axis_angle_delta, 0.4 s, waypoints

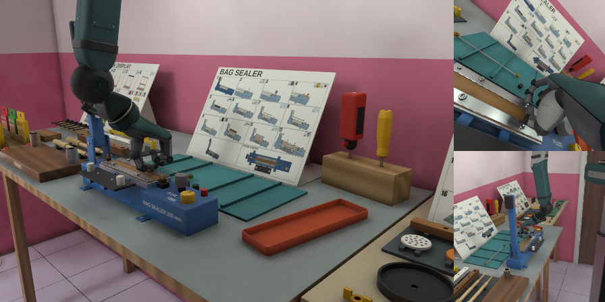R 325 -346 870, 7 -1 -100, 52 -85 4, 0, tips 12 38 107, 25 53 109, 6 44 70. Base. Camera -499 -459 1138, 96 -5 -26, -6 -100 -1

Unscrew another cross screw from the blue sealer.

position: 0.0 0.0 -0.2; rotation: 0.77 0.44 0.46 0.1; gripper: 0.1; thumb: 0.1 -0.3 -0.1; index: -0.1 0.6 -0.1; middle: 0.0 0.0 0.0
base: 0.0 0.0 0.0
